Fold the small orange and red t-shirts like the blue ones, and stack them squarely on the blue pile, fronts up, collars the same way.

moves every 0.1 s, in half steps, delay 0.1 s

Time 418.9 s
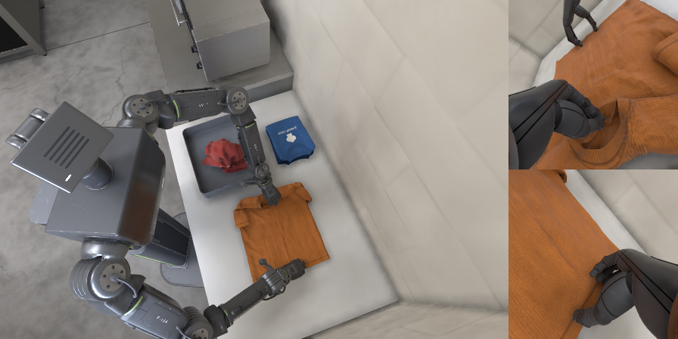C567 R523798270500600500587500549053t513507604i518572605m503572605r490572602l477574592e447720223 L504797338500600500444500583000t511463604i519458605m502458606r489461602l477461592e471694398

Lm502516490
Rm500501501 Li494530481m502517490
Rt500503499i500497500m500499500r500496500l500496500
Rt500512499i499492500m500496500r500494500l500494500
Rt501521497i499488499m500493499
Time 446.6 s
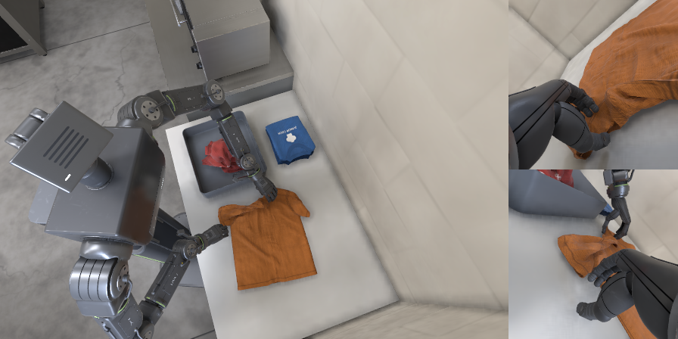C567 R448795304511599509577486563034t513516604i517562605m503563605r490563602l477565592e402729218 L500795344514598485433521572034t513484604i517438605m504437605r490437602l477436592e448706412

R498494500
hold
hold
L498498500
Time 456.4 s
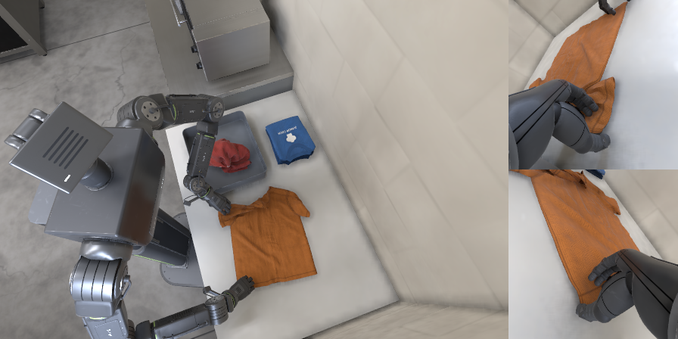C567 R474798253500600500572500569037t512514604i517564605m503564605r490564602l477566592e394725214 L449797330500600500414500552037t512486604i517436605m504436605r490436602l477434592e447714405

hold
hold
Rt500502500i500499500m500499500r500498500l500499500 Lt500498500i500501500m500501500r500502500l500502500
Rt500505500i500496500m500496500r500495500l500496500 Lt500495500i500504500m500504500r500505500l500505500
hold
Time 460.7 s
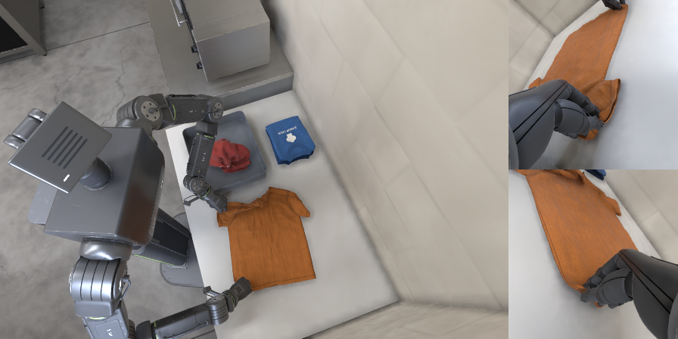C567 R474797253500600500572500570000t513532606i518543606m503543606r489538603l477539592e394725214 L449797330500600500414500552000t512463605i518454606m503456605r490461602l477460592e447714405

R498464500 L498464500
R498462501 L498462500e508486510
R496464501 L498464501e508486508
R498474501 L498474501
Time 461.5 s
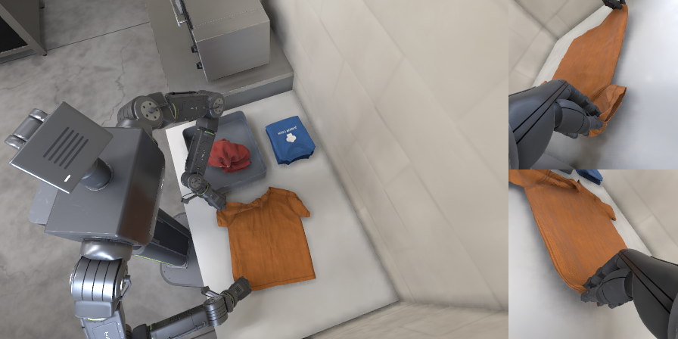C567 R474790253500600500572500570000t513532606i518543606m503543606r489538603l477539592e393723212 L449790330500600500414500552000t512463605i518454606m503456605r490461602l477460592e448711407

hold
R510492502500502498500 L510486500499500496500
R522482501503504497500 L524472504498500493500
R542468504506506493500 L542450504494500490500
R556456506508508492500 L558434506491500487500
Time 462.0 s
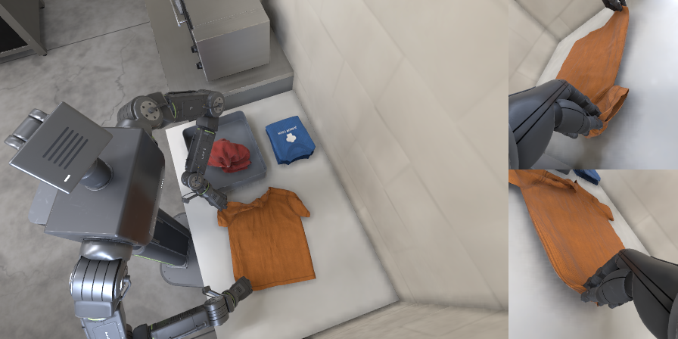C567 R477788253502600501573498569000t513532606i518543606m503543606r489538603l477539592e394724212 L452786330503600499414503552000t512463605i518454606m503456605r490461602l477460592e448710408

R566448506509508490500 L568424506489500485500e515452532
R571444505509510488500 L572420507490500483500e515448532
R575442506510510486500 L574418508490498483500e513448530
R575442506510510486500 L572418507490498483500e509450529
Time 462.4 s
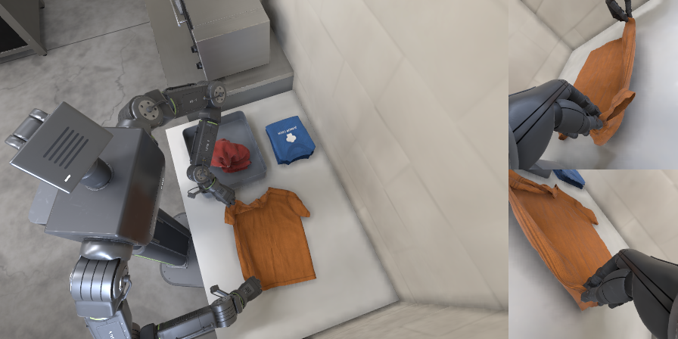C567 R487781254506600505575492565000t513532606i518543606m503543607r489538603l477539592e398725212 L462776331509599494415511551000t512462605i518454606m503456605r490461602l477460592e450704412

R575442506512510486500 L574418508490498481500e507452529
R575442504512510486500 L574420508490496481500e506454526
R577442504510510486500m502482489 L577420506491494479500
R577440504510510486500 L577422506490494481500
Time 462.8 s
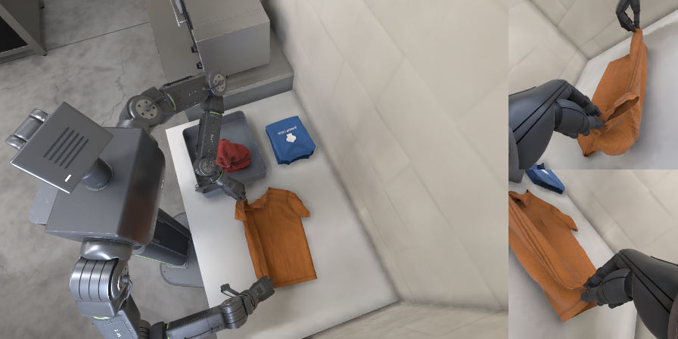C567 R499772255514598510578483561000t513532606i518543606m503543607r489538603l477539592e405727214 L474763332519598489416522549000t512462605i518454606m503456605r490461602l477460592e451696417

R577440504510510486500 L579422507489494479500
R577438504510510484500 L579422507489494479500
R577438504510510484500 L579422507489494479500
R577438504510510484500e556506524 L577422506491494479500e507464512
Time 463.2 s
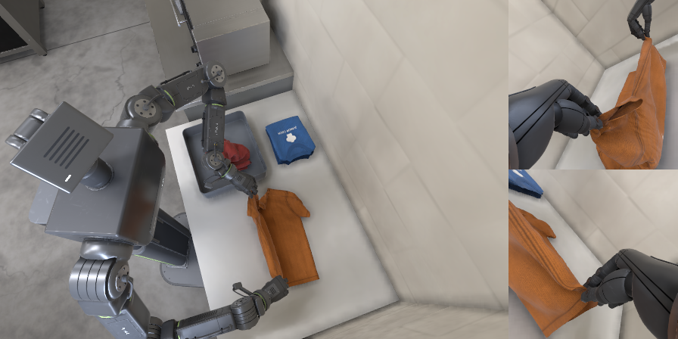C567 R512763256522597514579474555000t513532606i518543606m503543607r489538603l477539592e412728216 L487751333529594485417533545000t512462605i518454606m503456605r490461602l477460592e452690420

R577436504510508486500e557506526 L577422506490494481500e508464510
R573438505510508486500e555504526 L570424507490494481500e508466508
R552454505507506489500 L552444505491496485500
R528472503 L528466503
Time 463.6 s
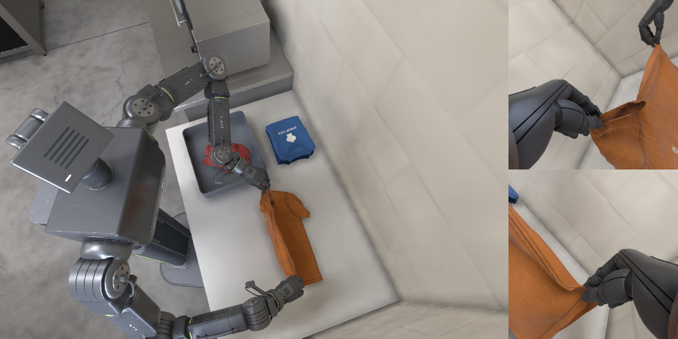C567 R524753257529594518579465550000t513532606i518543606m503543607r489538603l477539592e421728220 L499739333539590481419543540000t512462604i518454606m503456605r490461602l477460592e453685422

hold
hold
hold
hold
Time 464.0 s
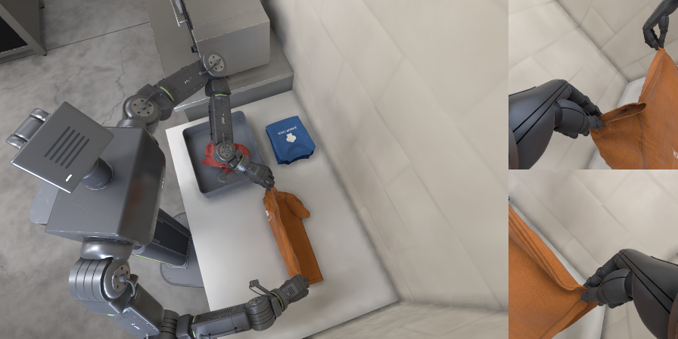C567 R527751257532593519579463549000t513532606i518543606m503543607r489538603l477539592e424729221 L501736334542589480420546539000t512462604i518454606m503456605r490461602l477460592e453683422

hold
hold
R522480503503504495500 L520474503499496496500
R544458505504508491500 L542450504496494491500
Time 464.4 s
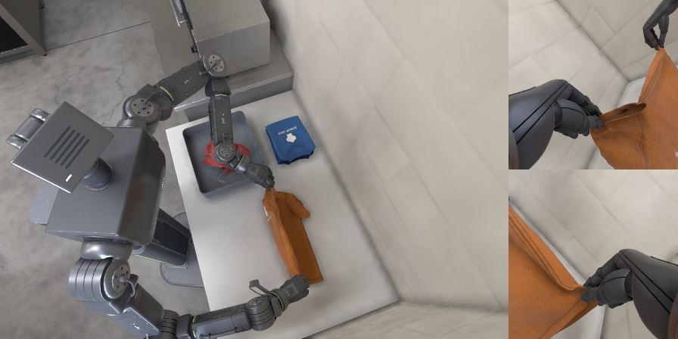C567 R527751257532593519579463549000t513532606i518543606m503543607r489538603l477539592e424729221 L502736334542589480420547539000t512462604i518454606m503456605r490461602l477460592e453683422

R562440507508510485500 L561426505495490486500
R570432507508510485500 L568418506496490484500
R572430509508510483500 L570414507496488484500
R570428509508512483500 L570414507494488484500e520470495
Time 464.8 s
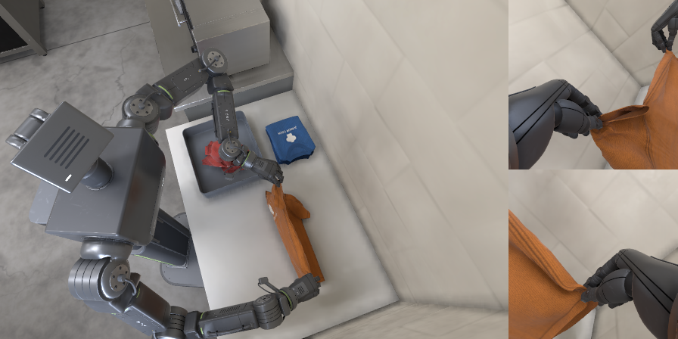C567 R536743258539590521579456544000t513532606i518543606m503543607r489538603l477539592e430728224 L511726334548585480422552534000t512462604i519454606m503456605r490461602l477460592e454680422

R570428509508512483500 L568412506494488484500e522468493
R570426509508512483500 L566412506494490484500e523466491
R569424511508512483500 L566412506494490484500
R569424511506512483500 L568412506494488484500
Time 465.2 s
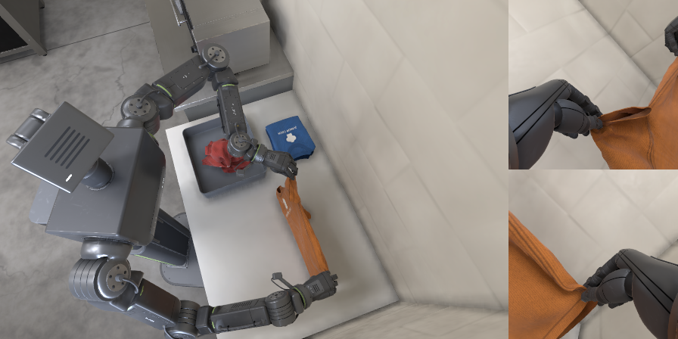C567 R548731260547585522577448537000t513533606i518543606m503543607r489538603l477539592e439727228 L522713336556581480424559528000t512462604i519454606m503456605r490461602l477460592e457676422

R569424513506510483500 L568412508496488484500
R569424513506510483500 L567412510496488484500
R568422515506510485500 L567412510495490486500
R568422517505512487500 L569412513497490489500
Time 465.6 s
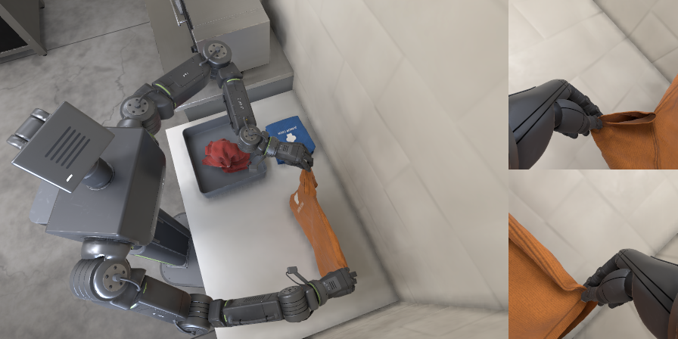C567 R560720262556580522574440530000t513533606i519543606m503543607r489538603l477539592e448723233 L534699337563575482428566522000t512462604i519454606m503457605r490461602l477460592e460672420

R568422517505512489500e566456526 L568412515497490489500e525466483
R568422517505510489500e566448518 L567412514498490489500
R566420516503510488500e564440507 L567412514498490489500
R566420516503510488500e564436509 L567412514498490491500
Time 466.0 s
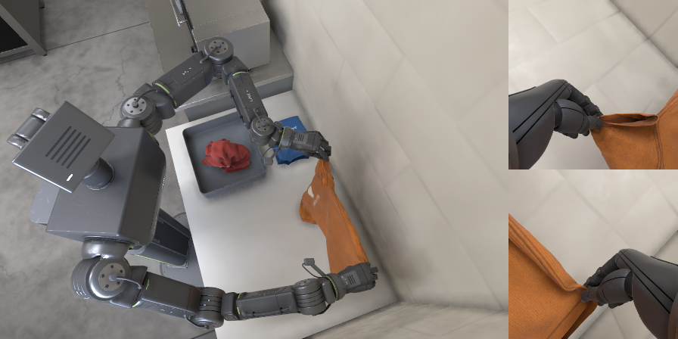C567 R571708264561576520572435525000t513533606i519543606m503543607r489538603l477539592e458717237 L545686339568572484430570517000t512462604i519454606m503457605r490461602l477460592e463667418

R566418518503510488500e564430509 L568412517498490491500
R565420520503510488500e562426507 L566414516498490491500
R555430518502508490500e552430505 L558426516498490491500
R542444512502508492500e541444508 L544440513
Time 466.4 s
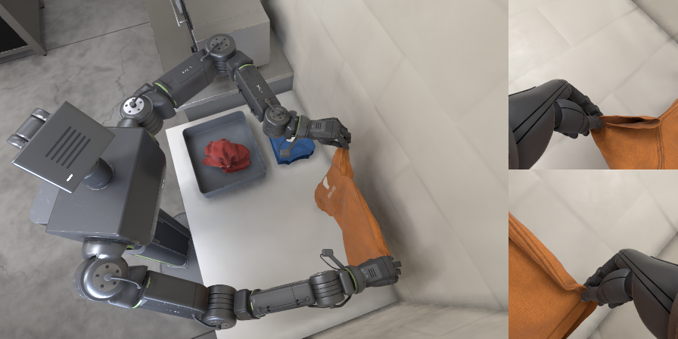C567 R582696267566572518570431520000t513533606i519544606m503543607r489538603l477539592e468707238 L556673342572569487433573513000t512462604i519454606m503457605r490461602l477460592e467661415

R523464506 L525462508
R510480502
L500492500500498498500
hold
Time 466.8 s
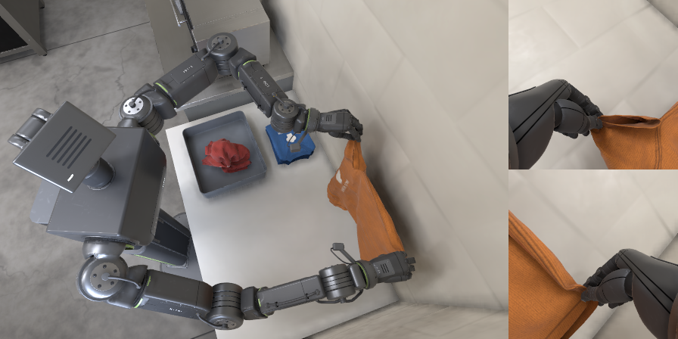C567 R587690269569571517568429518000t514533606i519544606m503543606r489538603l477539592e473700239 L561667344573567488434574511000t512462604i519454606m503457605r490461602l477460592e469658413

Rt508552461
L498498500
hold
hold
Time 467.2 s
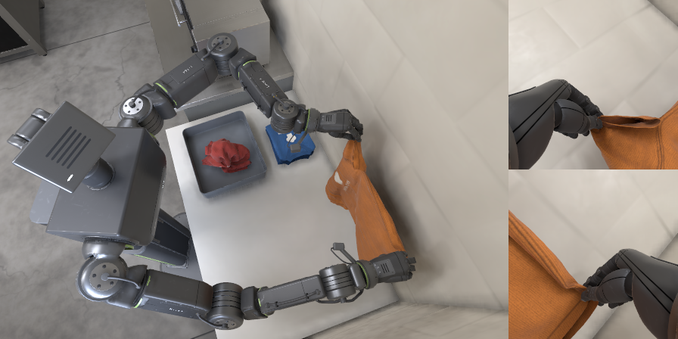C567 R587690268569571517568429518000t514533606i519544606m503543606r489538603l477539592e473700239 L561667343574567489434574511000t512462604i519454606m503457605r490461602l477460592e469659413

hold
R495498497 L494496499
hold
hold
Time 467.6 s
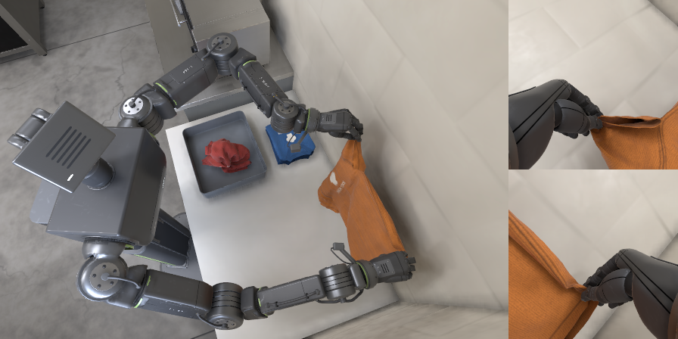C567 R587690268569571517568429518000t514533606i519544606m503542606r489538603l477539592e473700239 L561666344574567489434574511000t512462604i519454606m503457605r490461602l477460592e469659413

hold
hold
hold
hold
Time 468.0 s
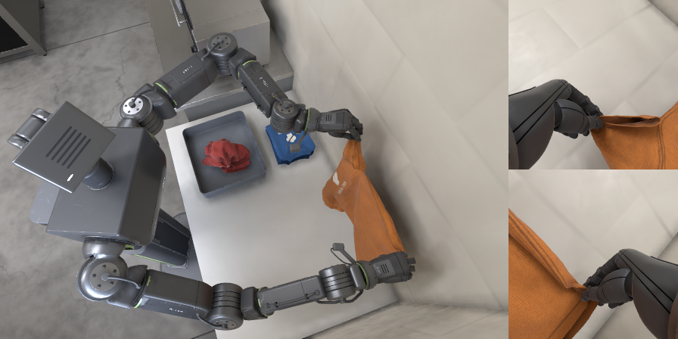C567 R587690268569571517568429518000t514533606i519544606m503542606r489538603l477539592e473700239 L561666344574567489434574510000t512462604i519454606m503457605r490461602l477460592e469658413

hold
hold
hold
hold
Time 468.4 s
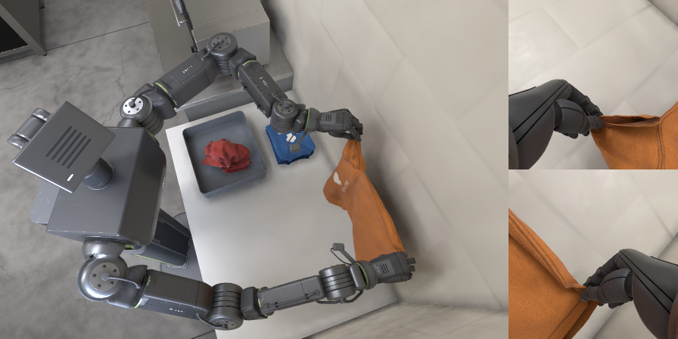C567 R587690268569571517568429518000t514533606i519544606m503542606r489538603l477539592e473700239 L561666344574567489434574511000t512462604i519454606m503457605r490461602l477460592e469658413

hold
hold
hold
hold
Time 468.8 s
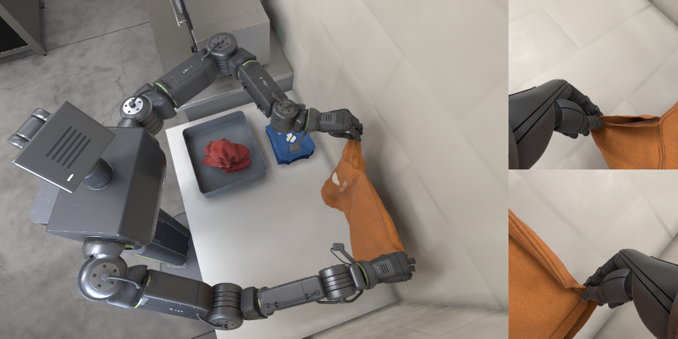C567 R587690268569571517568429518000t514533606i519544606m503542606r489538603l477539592e473700239 L561666344574567489434574511000t512462604i519454606m503457605r490461602l477460592e469658413

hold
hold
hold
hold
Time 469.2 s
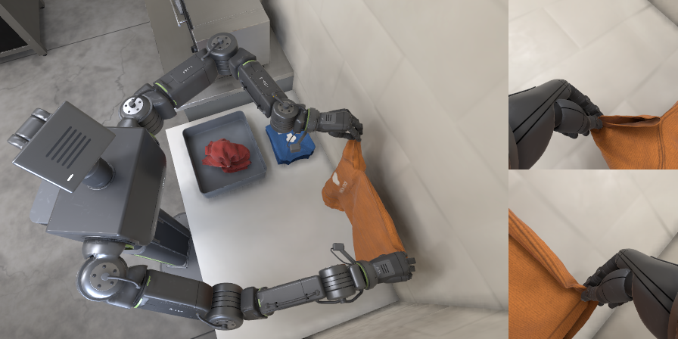C567 R587690268569571517568429518000t514533606i519544606m503542606r489538603l477539592e473700239 L561666344574567489434574511000t512462604i519454606m503457605r490461602l477460592e469658413

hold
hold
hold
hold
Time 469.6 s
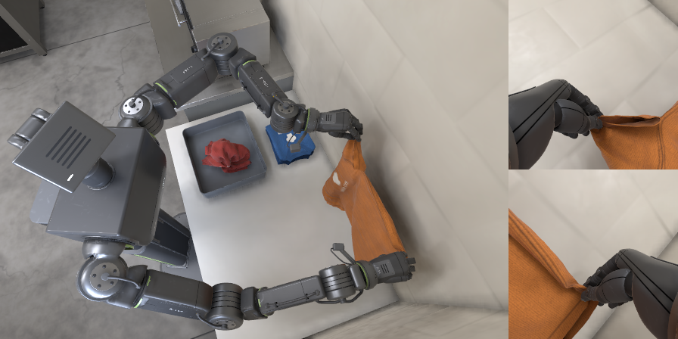C567 R587690268569571517568429518000t514533606i519544606m503542606r489538603l477539592e473700239 L561666344574567489434574511000t512462604i519454606m503457605r490461602l477460592e469658413

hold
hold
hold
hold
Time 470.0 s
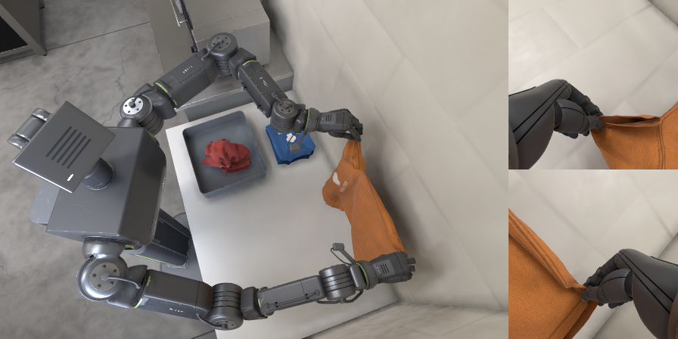C567 R587690268569571517568429518000t514533606i519544606m503542606r489538603l477539592e473700239 L561666344574567489434574511000t512462604i519454606m503457605r490461602l477460592e469658413

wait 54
R494510499 L497512497
R493526496 L493526496
R487548495 L487548495
R480562491 L479562493
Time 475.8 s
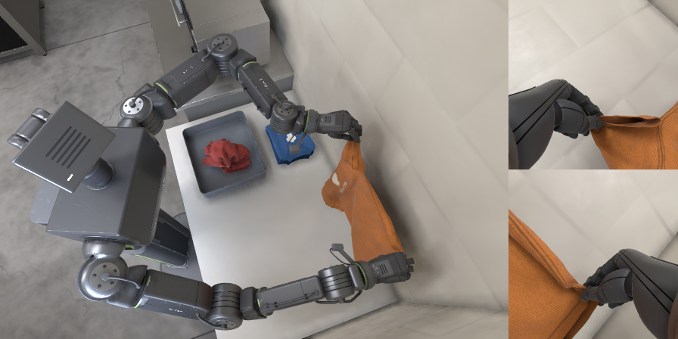C567 R586693268569571517568429518000t514533606i519544606m503542606r489538603l477539592e472702239 L560670343574567489434574510000t512462604i519454606m503457605r490461602l477460592e469660413

R470570489500498502500 L469570490500502502500
R459570484499498504500 L460568486501502504500
R449562481499496506500 L449562481501504506500e492524506
R442558477498496508500 L441556479502504507500e492516506
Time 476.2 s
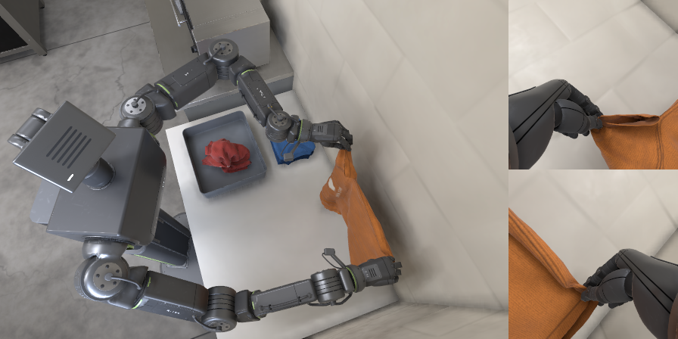C567 R581704266568572517569430518000t514533606i519544606m503542606r489538603l477539592e466709236 L555680342572568488433573511000t512462604i519454606m503457605r490461602l477460592e468666414

R438554477498494508500 L437554478502506507500
R436554476498494508500 L435554478502506507500
R437556478498492510500 L437556478502506509500
R439556479498492510500i495468480 L439556479502506509500
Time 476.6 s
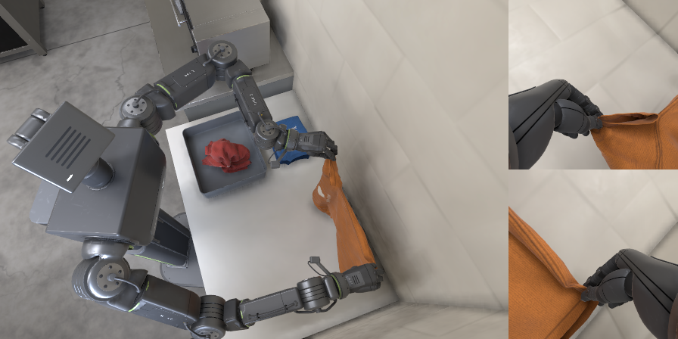C567 R573712263565574518571433521000t514533606i519544606m503542606r489538603l477539592e460713231 L547688339570570487431571514000t512462604i519454606m503457605r490461602l477460592e466668415

R441556479497492512500 L441556479500506508500
R443556480497492512500 L443556480500506508500
R443558480497492512500 L443558480502506509500
R443558480495492511500 L443558482502506509500e496518499
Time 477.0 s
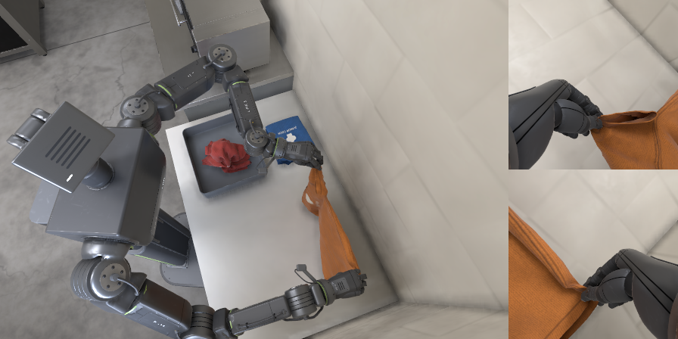C567 R564721260559578519574437525000t514533606i518544606m503542606r489538603l477539592e452717225 L538697335566573485428568516000t512462604i519454606m503457605r490461602l477460592e465672416

R443558480495492511500 L441560481502508509500
R443558480495490511500 L441558481502508509500
R443560480495490513500 L441560479503508511500
R443562480495490513500 L443558480503508511500
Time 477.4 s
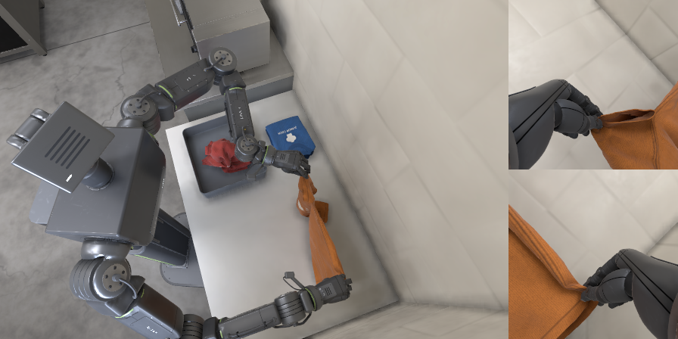C567 R556730257554582520576442530000t514533606i518544606m503542606r489538603l477539592e445718219 L529707333562576484426564520000t512462604i519454606m503457605r490461602l477460592e464675416

R443560480495492513500 L445560480505508512500
R443560480495492513500 L445558482505508512500
R443558480495492513500 L445558482505510514500
R445560480495490513500 L443558482505510514500e499520494
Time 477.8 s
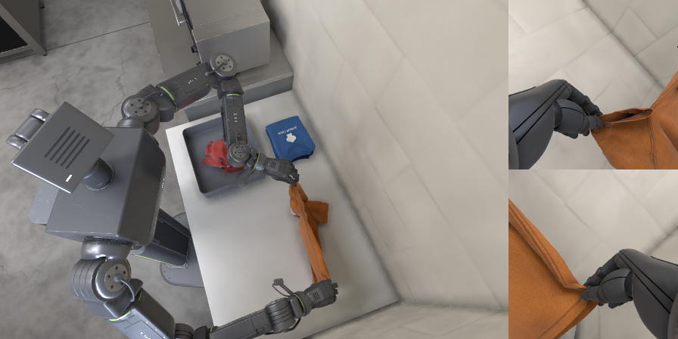C567 R547740254547586520579449535000t514533606i518544606m503542606r489538603l477539592e439718213 L521716330557581483423559524000t512462604i519454606m503456605r490461602l477460592e463679416

R443560482494490515500 L443558480503510513500e502518492
R445560482492490515500 L445560480503510513500
R445558480492490515500 L445560480505508514500
R447556483493492513500 L447558483505508514500
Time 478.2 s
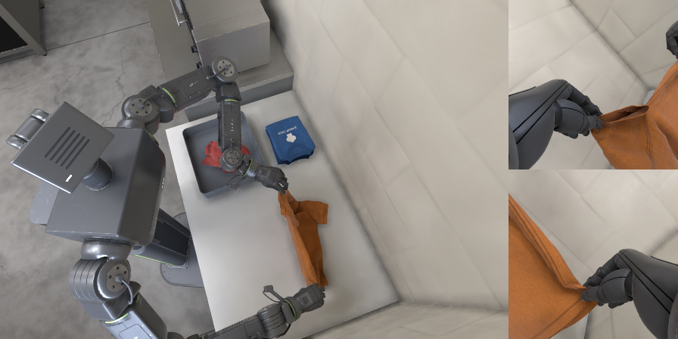C567 R538750251540590519580456540000t514533606i518544606m503542606r489538603l477539592e433716207 L512726326550585482421553530000t512462604i519454606m503456605r490461602l477460592e463683415

R449556483495492513500 L445558482505508514500
R447556483495492513500 L445558482505508514500
R449556483495492511500 L443560482505508514500
R449558483493494511500 L443560482507508514500e504526483
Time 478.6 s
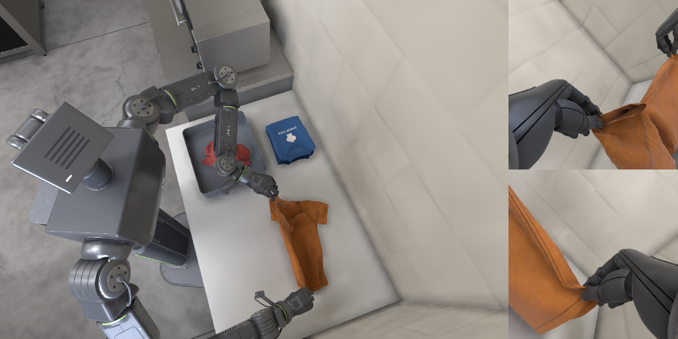C567 R530759247533593518581463545000t514533606i518544606m503542606r489538603l477539592e429714203 L504735324543589483418546534000t512461604i519454606m503456605r490461602l477460592e462687413

R448558485494494509500 L443560480507508514500t510455464
R448558485493494511500m502486491 L445560480507508514500
R446556485493494511500 L445562480506508516500
R449554483493494511500t508546463 L445560482506508516500
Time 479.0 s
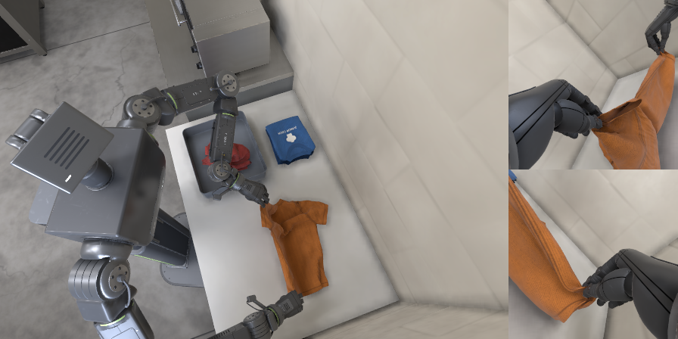C567 R522768245527595516581468549000t514538605i519546607m503540605r489538603l477539592e426713201 L495745320536592484417539539000t512461604i519454606m503456606r490461602l477460592e463692410

R450552484493494511500 L445560482506506516500
R454548485494494509500 L445558482507506514500e504530474
R456546485494494509500 L445558482507506514500
R456544487494494509500 L445558480507508514500
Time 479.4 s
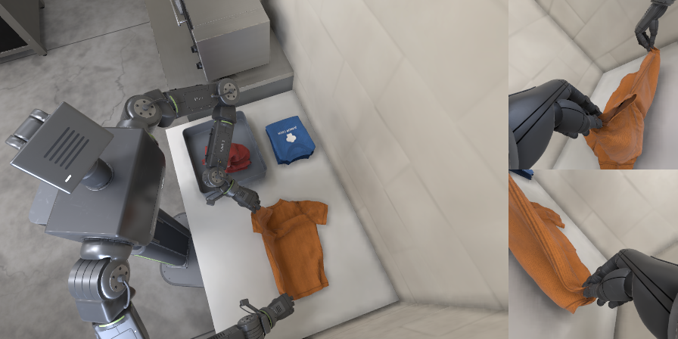C567 R514776242522597513581475553000t514539605i519546607m503540605r489538603l477539592e423712199 L487754317528595486415531543000t512461604i519453606m503456606r490461602l477460592e463697407

R460540488496496509500 L445558480507508514500
R462538489496496507500 L443560482507506512500
R464534489496496507500 L443560482508506510500e495536468
R466532489497496505500 L443560482506506510500e494536468
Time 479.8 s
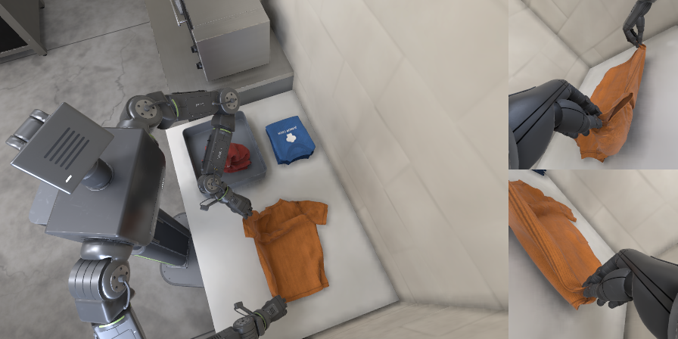C567 R508783240517598511581479555000t514539605i519546607m503540605r489538603l477539592e421711198 L478764314520597489415523547000t512461604i519453606m503456606r490461602l477460592e462703402

R466532489497496505500 L443560480506506510500e492536465
R467530490497496505500 L443560480506506510500e490538467
R469528490495496505500 L441560481506506510500e488538466
R471524491 L441560481506506510500e486538466
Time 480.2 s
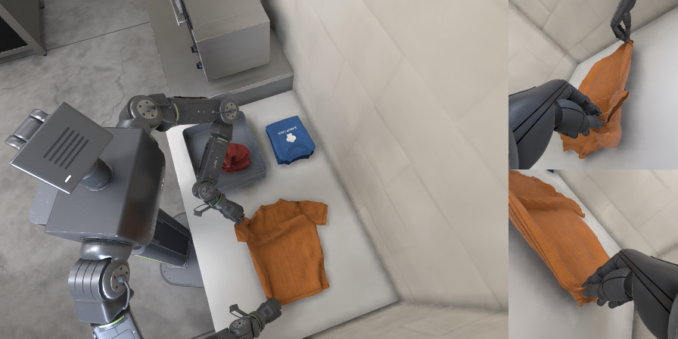C567 R503788238514599510580483557000t513539605i519546607m503540605r489538603l477539592e420711197 L470773311515599492416517551000t512461604i519453606m503456606r490461602l477460592e461708397

R473522493497496503500 L443558482504506509500e485536468
R475520494497496503500 L443556482504504509500e483536467
R475518494 L441554481502506507500
R475516492 L439554481503506505500
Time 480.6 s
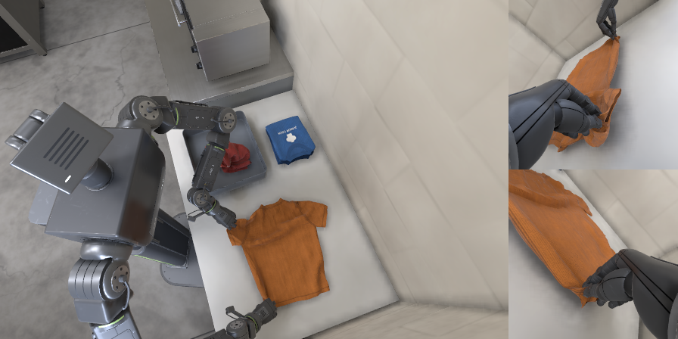C567 R499792237512599509579485559000t513539605i519546607m503540605r489538603l477539592e419711197 L461783308510599494416512553000t512461604i519453606m503456606r490461602l477460592e459714392

R477514492 L437554480e455544475
R479512495 L437552478501504502500e448546477
R483508496 L445544482501504502500
R486504499 L456534487
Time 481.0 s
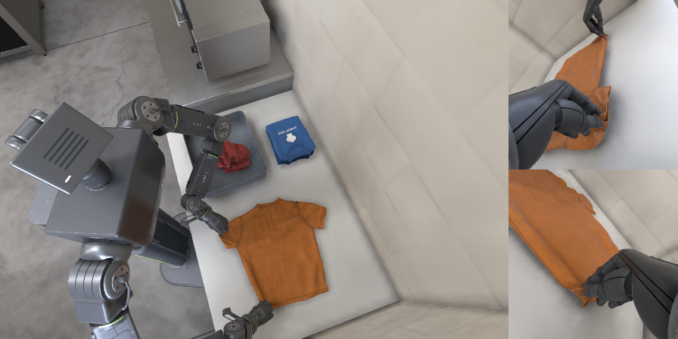C567 R496794236511599508579486560000t513539605i519546607m503540605r489538603l477539592e417711197 L451791305508600495417509556000t512461604i519453606m503456606r490461602l477460592e453721388

R490502498 L473520493
hold
hold
hold
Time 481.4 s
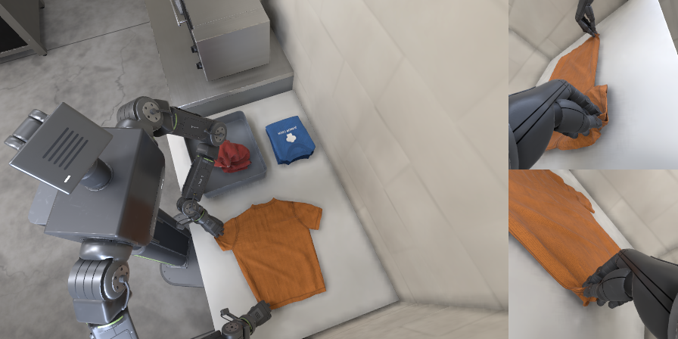C567 R494795235511599508579486560000t513539605i519546607m503540605r489538603l477539592e416711197 L447795304507600495418509557000t512461604i519453606m503456606r490461602l477460592e449725385

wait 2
R500498502 L498500501
R501498504 L497502503
hold
L499500504
hold
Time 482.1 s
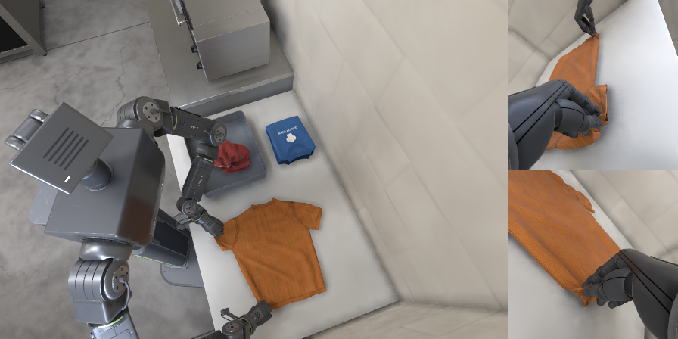C567 R495795235511599508579486560000t513539605i519546607m503540605r489538603l477539592e416711197 L447795304507600495418509557000t512461604i519453606m503456606r490461602l477460592e449725385

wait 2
Re495506505
Re484518515 L498500501
R499498504e471534528
Re461546540
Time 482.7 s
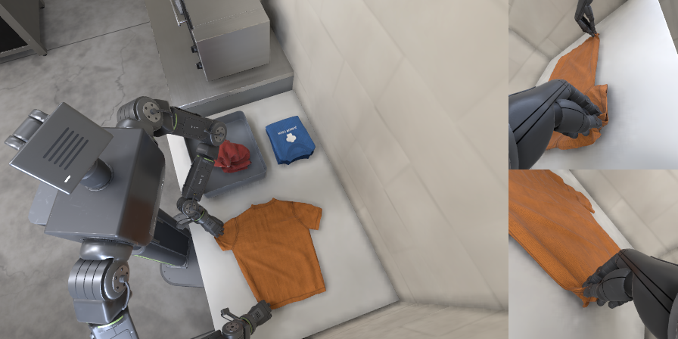C567 R495795235511599508579486560000t513539605i519546607m503540605r489538603l477539592e414713198 L447795304507600495418509557000t512461604i519453606m503456606r490461602l477460592e449725385

Re457552549
Re457554557
Re461556567
R496500499e468548562
